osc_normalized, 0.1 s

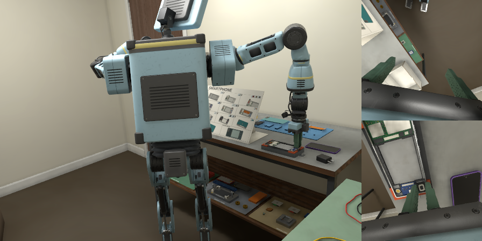R -48 -590 41, 1 0 -100, 70 -72 1, 17. L 400 163 364, 0 0 -100, 0 100 0, 110. Base. Camera -1405 -126 613, 96 7 -29, 4 -100 -9

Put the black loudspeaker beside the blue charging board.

[0.000, 0.000, 0.000, -0.009, 0.010, -0.014, 0.43, 0.000, 0.000, 0.000, 0.000, 0.000, 0.000, -1.00, 0.000, 0.000, 0.000]
